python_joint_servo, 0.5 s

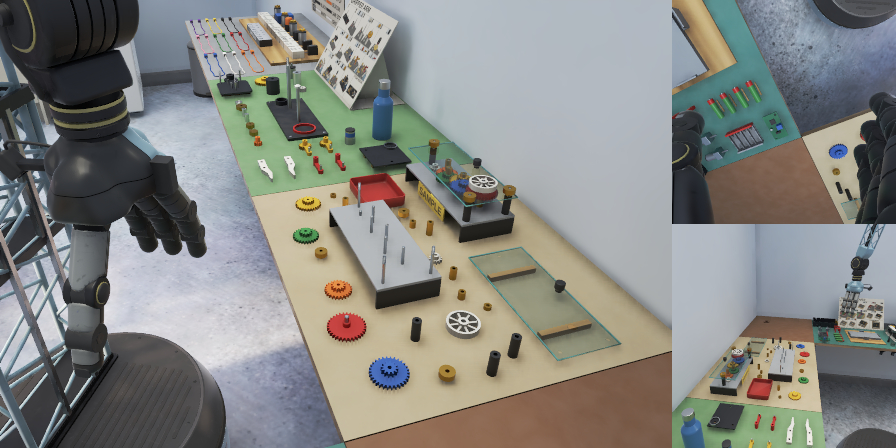R joints 51 46 8 119 -22 16 -114, 459 -383 299, 0 0 -100, 0 100 0, 152, tips 0 -92 176, 30 90 178, 0 90 178, -30 90 178. Torso joints 814. Base. Camera 738 -786 666, -14 83 -54, 99 17 0
arm.servo_j([0.886, 0.811, 0.143, 2.071, -0.377, 0.283, -1.995])
arm.gripper.move(0.152)
arm.move_thumb(0.000, -0.092, 0.176)
arm.move_index(0.030, 0.090, 0.178)
arm.move_middle(0.000, 0.090, 0.178)
arm.move_ring(-0.030, 0.090, 0.178)
torso.move(0.814)
base.move(0.000, 0.000, 0.000)

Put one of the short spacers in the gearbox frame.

arm.servo_j([0.888, 0.809, 0.143, 2.073, -0.377, 0.283, -1.996])
base.move(0.068, 0.000, 0.001)
